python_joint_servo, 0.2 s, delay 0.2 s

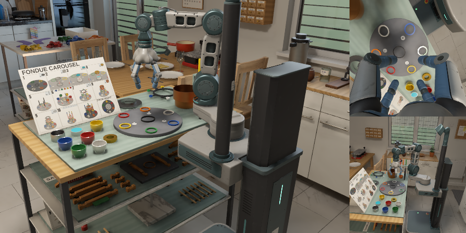R joints 12 -54 -12 111 0 81 -60, 419 144 227, -1 -1 -100, -20 98 0, 77, tips 0 -48 157, 48 0 157, 0 48 157, -48 0 157. Torso joints 588. Base. Camera -762 990 673, 70 -60 -39, -65 -76 1
arm.servo_j([0.210, -0.947, -0.215, 1.945, 0.000, 1.419, -1.040])
arm.gripper.move(0.077)
arm.move_thumb(0.000, -0.048, 0.157)
arm.move_index(0.048, 0.000, 0.157)
arm.move_middle(0.000, 0.048, 0.157)
arm.move_ring(-0.048, 0.000, 0.157)
torso.move(0.588)
base.move(0.000, 0.000, 0.000)

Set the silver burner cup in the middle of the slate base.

arm.servo_j([0.023, -0.855, 0.097, 1.719, -0.019, 1.323, -0.992])
arm.gripper.move(0.080)
arm.move_thumb(0.000, -0.049, 0.157)
arm.move_index(0.050, 0.000, 0.157)
arm.move_middle(0.000, 0.050, 0.157)
arm.move_ring(-0.050, 0.000, 0.157)
